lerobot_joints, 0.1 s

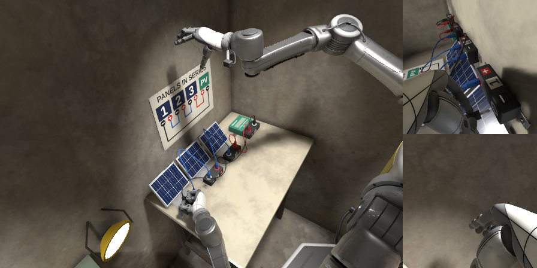R joints 112 29 -87 82 27 -54 89, 787 162 594, 73 17 -66, 61 28 74, 104, tips 9 -10 133, 25 112 135, 7 113 135, -11 113 131. L joints 2 58 -29 102 -27 -9 5, 633 408 78, 87 33 -37, -36 93 -1, 1, tips 18 -39 122, 19 -62 124, 7 -49 67, -11 -47 60. Torso joints 740. Base. Camera 124 628 915, 61 -43 -66, -64 -76 -10
{"right_j1.pos": 112.4, "right_j2.pos": 29.1, "right_j3.pos": -87.3, "right_j4.pos": 81.7, "right_j5.pos": 27.3, "right_j6.pos": -54.1, "right_j7.pos": 88.7, "right_grip.pos": 100, "right_thumb_x.pos": 8.8, "right_thumb_y.pos": -10.0, "right_thumb_z.pos": 133.1, "right_index_x.pos": 24.9, "right_index_y.pos": 112.3, "right_index_z.pos": 134.9, "right_middle_x.pos": 6.5, "right_middle_y.pos": 112.7, "right_middle_z.pos": 135.3, "right_ring_x.pos": -11.4, "right_ring_y.pos": 113.1, "right_ring_z.pos": 131.3, "left_j1.pos": 1.7, "left_j2.pos": 58.5, "left_j3.pos": -28.9, "left_j4.pos": 102.4, "left_j5.pos": -26.5, "left_j6.pos": -8.9, "left_j7.pos": 4.9, "left_grip.pos": 1, "left_thumb_x.pos": 17.7, "left_thumb_y.pos": -38.7, "left_thumb_z.pos": 122.2, "left_index_x.pos": 19.4, "left_index_y.pos": -61.7, "left_index_z.pos": 123.6, "left_middle_x.pos": 6.8, "left_middle_y.pos": -49.2, "left_middle_z.pos": 66.8, "left_ring_x.pos": -11.1, "left_ring_y.pos": -47.2, "left_ring_z.pos": 59.6, "t1.pos": 739.7, "forward.pos": 0.0, "left.pos": 0.0, "turn_left.pos": 0.0}

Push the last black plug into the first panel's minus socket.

{"right_j1.pos": 112.4, "right_j2.pos": 29.1, "right_j3.pos": -87.3, "right_j4.pos": 81.7, "right_j5.pos": 27.3, "right_j6.pos": -54.1, "right_j7.pos": 88.8, "right_grip.pos": 100, "right_thumb_x.pos": 8.8, "right_thumb_y.pos": -9.9, "right_thumb_z.pos": 133.1, "right_index_x.pos": 24.9, "right_index_y.pos": 112.2, "right_index_z.pos": 134.9, "right_middle_x.pos": 6.5, "right_middle_y.pos": 112.7, "right_middle_z.pos": 135.4, "right_ring_x.pos": -11.4, "right_ring_y.pos": 113.0, "right_ring_z.pos": 131.4, "left_j1.pos": 0.7, "left_j2.pos": 55.6, "left_j3.pos": -26.9, "left_j4.pos": 100.8, "left_j5.pos": -27.9, "left_j6.pos": -7.0, "left_j7.pos": 3.8, "left_grip.pos": 0, "left_thumb_x.pos": 19.7, "left_thumb_y.pos": -50.2, "left_thumb_z.pos": 117.7, "left_index_x.pos": 20.8, "left_index_y.pos": -52.5, "left_index_z.pos": 119.3, "left_middle_x.pos": 6.8, "left_middle_y.pos": -49.2, "left_middle_z.pos": 67.8, "left_ring_x.pos": -11.1, "left_ring_y.pos": -47.2, "left_ring_z.pos": 59.5, "t1.pos": 739.8, "forward.pos": 0.0, "left.pos": 0.1, "turn_left.pos": 0.0}
